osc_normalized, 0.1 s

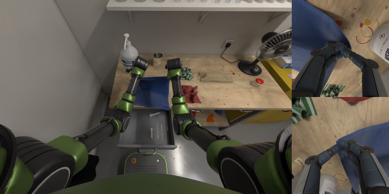R 709 -186 1026, 13 -3 -99, -97 21 -13, 0, tips 0 -9 144, 12 5 144, -12 4 146. L 707 65 1029, 12 5 -99, 93 34 13, 0, tips 0 13 143, 12 0 145, -12 1 146. Base. Head 0 58. Camera 104 -1 1696, 53 0 -85, 0 -100 0

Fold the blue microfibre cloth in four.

[0.050, -0.004, -0.040, -0.003, -0.010, 0.000, 1.00, 0.000, 0.000, 0.000, 0.000, 0.000, 0.000, 0.000, 0.000, 0.000, 0.048, -0.006, -0.038, 0.003, -0.009, 0.000, 1.00, 0.000, 0.000, 0.000, 0.000, 0.000, 0.000, 0.000, 0.000, 0.000, 0.000, 0.000, 0.000, 0.000, 0.000]
